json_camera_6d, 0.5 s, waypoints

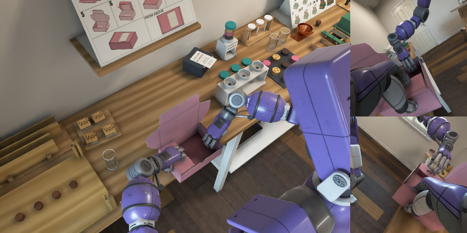R 170 112 1277, -6 59 80, -71 54 -45, 4, tips 15 49 123, 21 68 124, 4 67 124, -12 65 120. L 5 184 1161, 20 38 91, -68 72 -15, 45, tips 15 -17 124, 21 -78 126, 4 -76 125, -13 -77 122. Base. Camera 1121, 2 -59 -81
{"right": {"position": [0.170, 0.112, 1.277], "rotation": [0.702, 0.595, -0.392, -0.710, 0.540, -0.451], "gripper": 0.004, "thumb": [0.015, 0.049, 0.123], "index": [0.021, 0.068, 0.124], "middle": [0.004, 0.067, 0.124], "ring": [-0.012, 0.065, 0.120]}, "left": {"position": [0.005, 0.184, 1.161], "rotation": [0.710, 0.583, -0.396, -0.677, 0.720, -0.153], "gripper": 0.045, "thumb": [0.015, -0.017, 0.124], "index": [0.021, -0.078, 0.126], "middle": [0.004, -0.076, 0.125], "ring": [-0.013, -0.077, 0.122]}, "base": [0.000, 0.000, 0.000]}

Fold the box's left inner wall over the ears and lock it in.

{"right": {"position": [0.171, 0.115, 1.283], "rotation": [0.697, 0.601, -0.392, -0.715, 0.540, -0.444], "gripper": 0.000, "thumb": [0.016, 0.066, 0.115], "index": [0.021, 0.055, 0.120], "middle": [0.004, 0.063, 0.123], "ring": [-0.012, 0.058, 0.118]}, "left": {"position": [0.008, 0.189, 1.173], "rotation": [0.650, 0.624, -0.434, -0.758, 0.492, -0.428], "gripper": 0.044, "thumb": [0.015, -0.017, 0.124], "index": [0.021, -0.077, 0.126], "middle": [0.005, -0.077, 0.126], "ring": [-0.012, -0.076, 0.122]}, "base": [0.000, 0.000, 0.000]}
